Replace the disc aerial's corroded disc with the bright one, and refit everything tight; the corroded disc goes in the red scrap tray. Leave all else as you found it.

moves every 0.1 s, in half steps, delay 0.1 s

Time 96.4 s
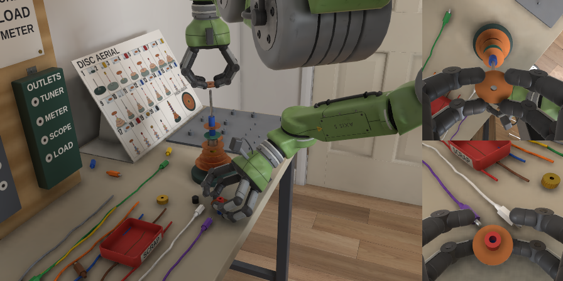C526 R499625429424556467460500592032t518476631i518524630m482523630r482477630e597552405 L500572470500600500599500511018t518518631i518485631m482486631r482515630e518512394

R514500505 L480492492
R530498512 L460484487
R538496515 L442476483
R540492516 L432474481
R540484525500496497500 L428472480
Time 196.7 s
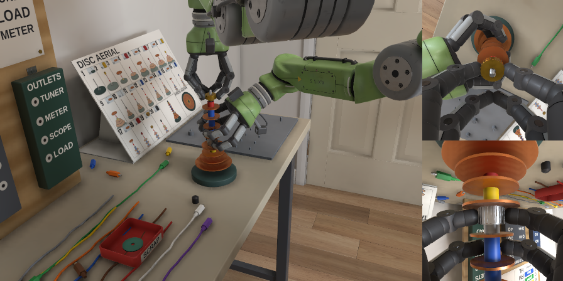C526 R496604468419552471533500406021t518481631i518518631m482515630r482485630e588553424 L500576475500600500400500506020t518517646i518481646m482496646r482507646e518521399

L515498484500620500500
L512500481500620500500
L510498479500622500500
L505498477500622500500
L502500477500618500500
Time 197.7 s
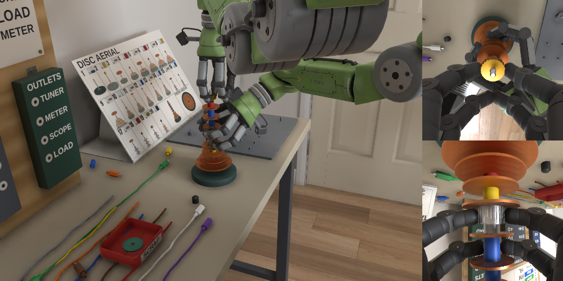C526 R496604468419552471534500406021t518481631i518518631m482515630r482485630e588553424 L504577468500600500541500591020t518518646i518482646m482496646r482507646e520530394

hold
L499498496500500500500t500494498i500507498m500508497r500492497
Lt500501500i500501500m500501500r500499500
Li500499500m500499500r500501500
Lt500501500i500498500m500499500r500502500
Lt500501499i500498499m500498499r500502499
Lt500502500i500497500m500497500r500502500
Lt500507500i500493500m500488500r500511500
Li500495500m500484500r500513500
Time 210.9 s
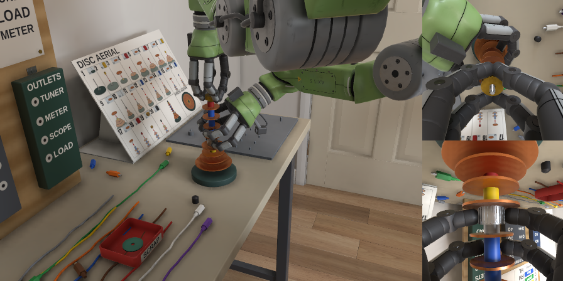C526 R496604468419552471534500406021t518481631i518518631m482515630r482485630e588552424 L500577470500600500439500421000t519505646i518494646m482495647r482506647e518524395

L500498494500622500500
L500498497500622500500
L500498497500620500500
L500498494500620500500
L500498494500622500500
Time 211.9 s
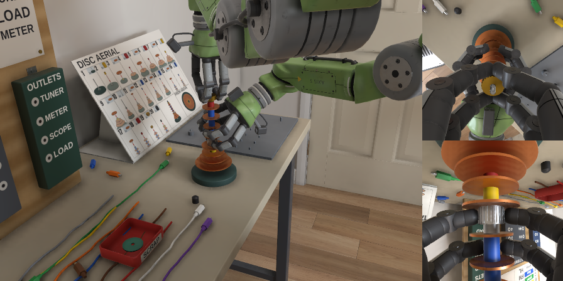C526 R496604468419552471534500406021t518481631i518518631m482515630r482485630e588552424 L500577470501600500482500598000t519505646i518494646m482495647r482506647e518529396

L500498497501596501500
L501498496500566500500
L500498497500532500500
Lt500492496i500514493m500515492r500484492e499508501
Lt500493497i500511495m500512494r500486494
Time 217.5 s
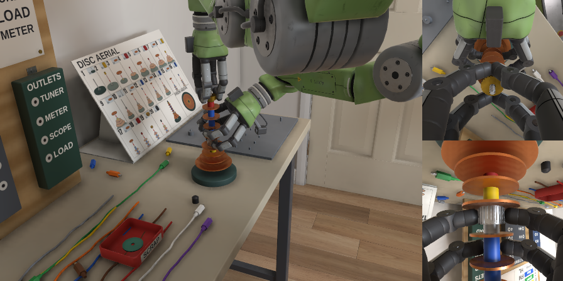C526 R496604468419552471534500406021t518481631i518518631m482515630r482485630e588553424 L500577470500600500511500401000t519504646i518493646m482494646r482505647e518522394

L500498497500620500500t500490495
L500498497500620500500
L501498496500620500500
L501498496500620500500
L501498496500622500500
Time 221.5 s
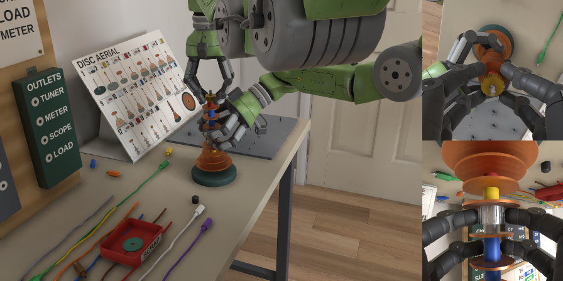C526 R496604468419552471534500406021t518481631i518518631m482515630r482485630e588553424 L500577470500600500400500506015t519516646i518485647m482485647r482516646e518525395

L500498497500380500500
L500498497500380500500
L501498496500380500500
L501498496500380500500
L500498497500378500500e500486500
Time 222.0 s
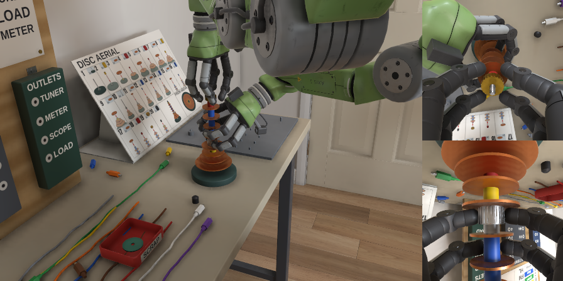C526 R496604468419552471534500406021t518481631i518518631m482515630r482485630e588553424 L500577470500600500449500414015t519516646i518485647m482485647r482516646e518521395

L500498497500378500500
L499498496500380500500
L500498497501380499500
L499500496500380500500
L501498496500380500500e499492501
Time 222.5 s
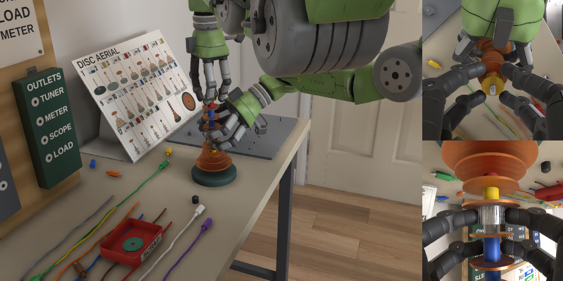C526 R496604468419552471534500406021t518481631i518518631m482515630r482485630e588553424 L500577470500600500553500415015t519516646i518485647m482485647r482516646e518516394

L501498496500380500500t500496500i500505500m500506500r500496500e499500501
L500498497500378500500e499502501
L500498497500378500500t500496500i500505500m500506500r500496500e497496503
L500498497500380500500t500496500i500505500m500506500r500495500e499500501
L500498497500388500500t500496500i500505500m500506500r500495500e499500501
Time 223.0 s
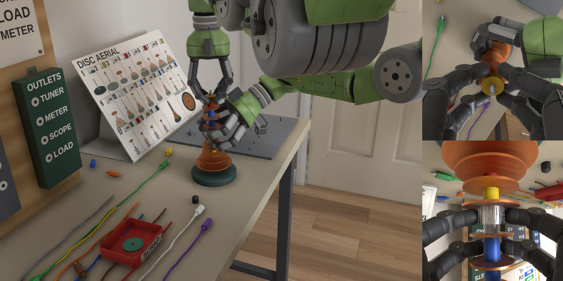C526 R496604468419552471534500406021t518481631i518518631m482515630r482485630e588554423 L500577470500600500598500519005t519511646i518490647m482491647r482511646e518515394

L500498497500404500500t500496500i500505500r500495500
L500498497500452500500t500496500i500502500r500495500
L501498496500516500500t500499500i500501500m500504499r500499500
L501498496501570501500t500495498i500508497m500510496r500493497
L501500496501602501500t500491496i500515493m500516492r500486493
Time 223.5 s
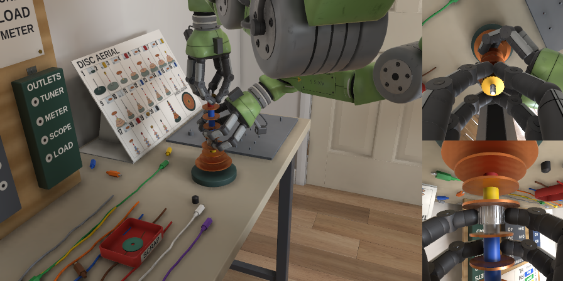C526 R496604468419552471534500406021t518481631i518518631m482515630r482485630e588554423 L500577470500600500593500537000t519507646i518493647m482495648r482508647e518515394

L500498497500616500500t500489495i500519491m500518490r500482491
L500498497500620500500i500518491
L500498497500622500500
L501498496500622500500
L501498496500622500500
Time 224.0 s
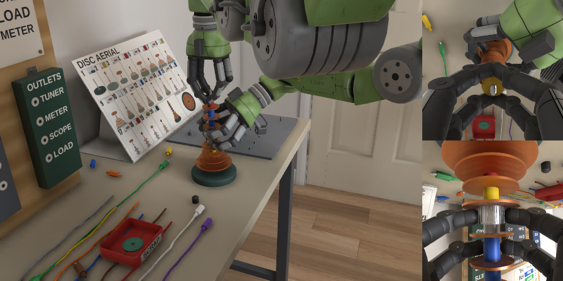C526 R496604468419552471534500406021t518481631i518518631m482515630r482485630e588554423 L500577470500600500583500445000t519504645i518496646m482498646r482505646e518519394

Re497496503 L501498496500620500500e497522503
L501498496500620500500
L501498496500622500500
L500498494500622500500
L501498496500620500500
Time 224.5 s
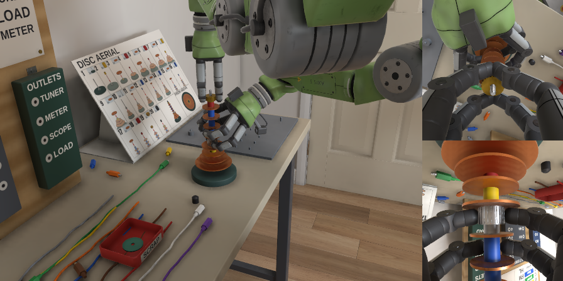C526 R496604468419552471534500406021t518481631i518518631m482515630r482485630e588553423 L500578470500600500489500401000t519504645i518496646m482498646r482505646e518523395

L501498496500620500500
L500498494500620500500
L500498494500622500500
L500498494500622500500
L499498496500620500500
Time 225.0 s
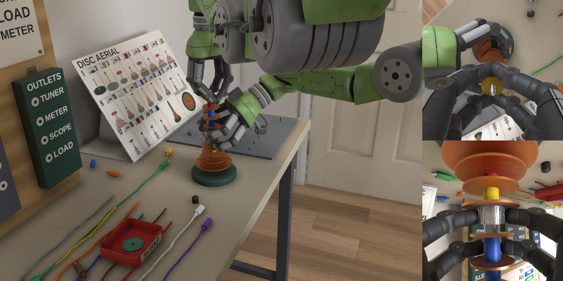C526 R496604468419552471534500406021t518481631i518518631m482515630r482485630e588553423 L500578470500600500406500465000t519505646i518495647m482498646r482505646e518527395

L499498496500620500500
L500498494500620500500
L500498494501622501500
L499498496501622501500
L500498497500620500500
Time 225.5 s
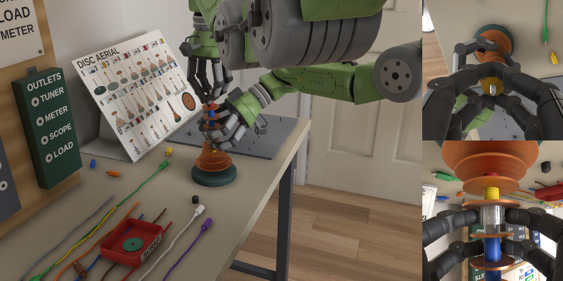C526 R496604468419552471533500406021t518481631i518518631m482515630r482485630e588553423 L500578470500600500433500575000t519505646i518494647m482498646r482506646e518529395

L500498497500620500500m500516492
L499498496501622499500t499494497i500513494m500510495r500488495
L500498497501612499500
L500498497500596500500
L501498496501568501500t500493497i500514493m500512494r500484493
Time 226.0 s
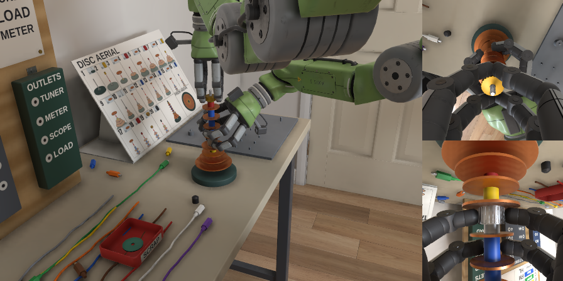C526 R496604468419552471533500406021t518481631i518518631m482515630r482485630e588553423 L500578470500600499528501596000t519504645i518495646m482498646r482508647e518531396

L501498496501532501500t500495498i500512495m500510495r500486494
L500498497500508500500t500494497i500514493m500510495r500486493
Lt499492496i500516492m500512494r500483492
Lt499491495i500518490m500516492r500481490
Lt499492496i500516491m500513493r500483491
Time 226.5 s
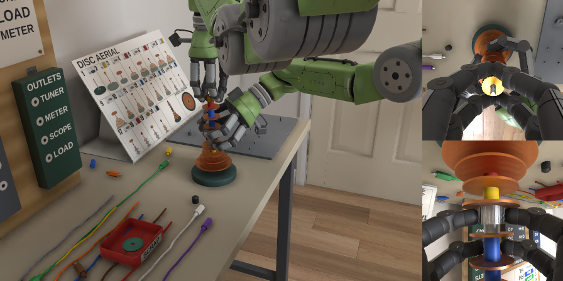C526 R496604468419552471534500406021t518481631i518518631m482515630r482485630e588553424 L500578470500600499541501591000t519505646i518494647m482500645r482507647e518531396

Lt500500499i500506496m500502498r500494496
Lt500508501i500495499m500490501r500504499
Lt500510501i500491500m500485502r500508500
Lm500485502
Li500493500m500489501
Li500497500m500496500
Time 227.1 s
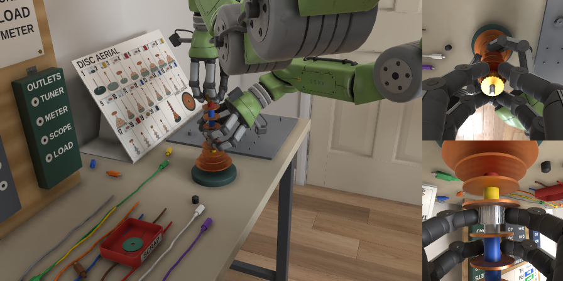C526 R496604468419552471533500406021t518481631i518518631m482515630r482485630e588553423 L500578470500600500541500591012t519514647i518486647m482486647r482514647e518531396

Li500499500m500499500
L501498496500484500500m500501500
L501498496500454500500
L501498496500422500500
L500498497500398500500
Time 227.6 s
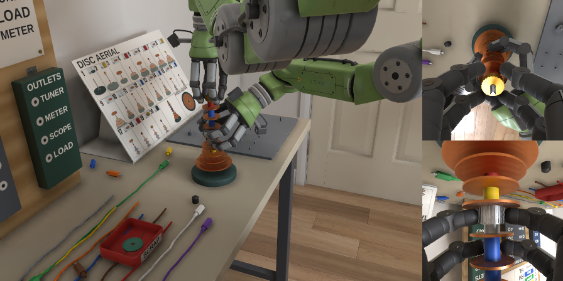C526 R496604468419552471534500406021t518481631i518518631m482515630r482485630e588553423 L500577470500600500520500598014t519515647i518484646m482485646r482515647e518530396

L500500497500386500500
L500498497500382500500
L500498494500382500500
L500498494500382500500
L500498497500380500500
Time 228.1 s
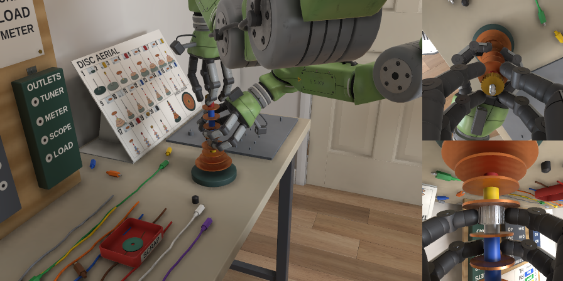C526 R496604468419552471534500406021t518481631i518518631m482515630r482485630e588553423 L500578470500600500434500575014t519515647i518484646m482485646r482515647e518528395

L500498497500380500500
L500498497500382500500e500490500
L500498497500382500500
L501500496500382500500
L501498496500380500500
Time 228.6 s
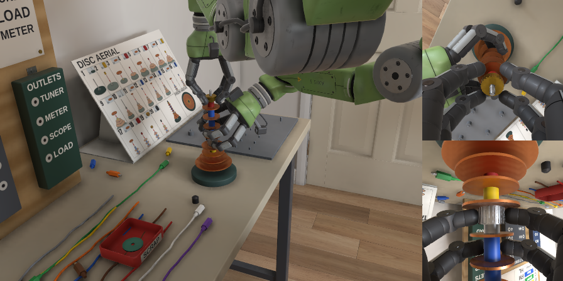C526 R496604468419552471534500406021t518481631i518518631m482515630r482485630e588553423 L500577470500600500406500467014t519515647i518484646m482485646r482515647e518524395

L500498497500380500500t500495500i500505500m500505500r500494500e499488501
L500498497500382500500
L500498497500382500500t499495500m500505500r500494500
L500498497500382500500t499495500i500505500m500505500r500494500
L500498497501390499500t500495500i500505500m500505500r500494500
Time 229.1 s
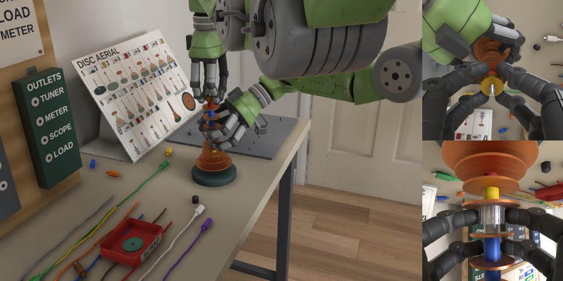C526 R496604468419552471534500406021t518481631i518518631m482515630r482485630e588554423 L500578470500600500474500403005t519510647i518489646m482489647r482510647e518521395

L499498496501406499500t500495500i500505500m500505500
L501498496500452500500t500499500i500505500m500504500r500500499
L501498496500516500500t500495498i500506498m500508497r500492497
L500498497500570500500t500490495i500513494m500514493r500485493
Re497496503 L500498497500600500500e499522504
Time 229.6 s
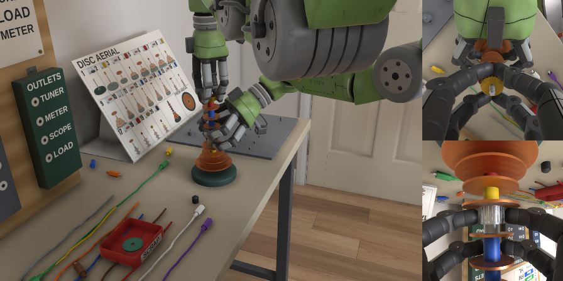C526 R496604468419552471534500406021t518481631i518518631m482515630r482485630e588554423 L500578470500600500522500403000t519506647i518493647m482494647r482506647e518519394

L500498497501614501500m500512494
L501498496501618501500i500513494m500512494
L501498496500620500500t500492497i500513494m500512494r500485493
L500498497500620500500t499494498i500511495m500510496r500487494
L500498497500620500500t499493497i500512494m500511495r500486493
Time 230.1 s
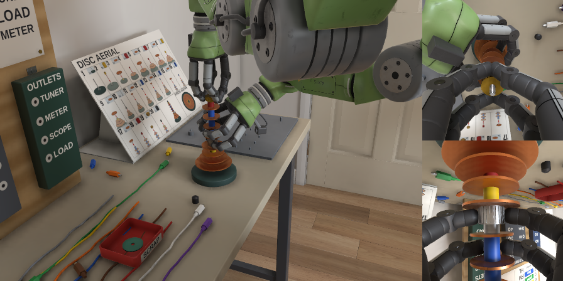C526 R496604468419552471533500406021t518481631i518518631m482515630r482485630e588553424 L500578470500600500427500431000t519502645i518495646m482497645r482505647e518524395

L501498496500618500500t499495497i500510495m500508496r500489494
L501498496500618500500t499496498m500507497r500488494
L500500494500620500500t499494497i500513494m500510496r500485493
L499498496500620500500m500508496
L500498497500620500500t500494497i500514494m500509496r500483493
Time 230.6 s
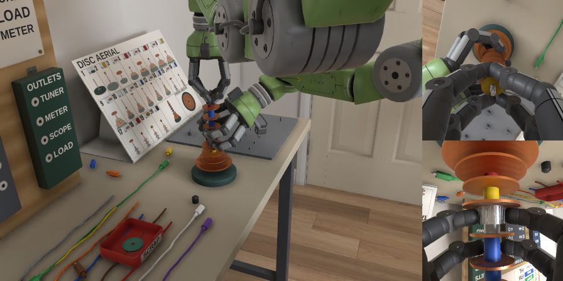C526 R496604468419552471533500406021t518481631i518518631m482515630r482485630e588553424 L500578470500600500405500531000t519502645i518493647m482499645r482507648e518527395

L501498496500620500500t500493496i500516492m500509495r500482491
L503500494501618499500i500514493m500510495
L499498496503618500500t499496498i500511494m500506497r500486493
L499498499501620501500t499495498i500513494m500507497r500485493
L500498497500610500500t499494498i500514494m500509496r500483492
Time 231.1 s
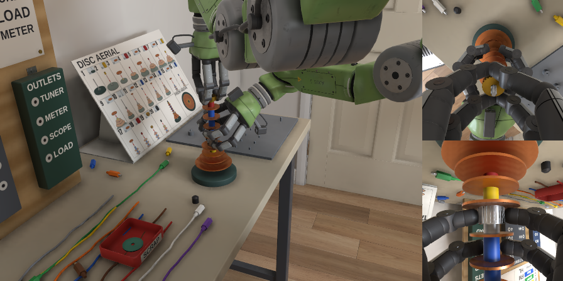C526 R496604468419552471534500406021t518481631i518518631m482515630r482485630e588553424 L500578470500600500472500596000t519501645i518494647m482499644r482507648e518529395

L500498494500594500500t499493497i500517492m500510495r500481490
L500498494500566500500t499496498i500513494m500506497r500486493
L500498497500532500500t499497498i500511495m500504498r500488494
Lt499495497i500514493m500508496r500483491
Lt499493496i500516492m500510495r500480490
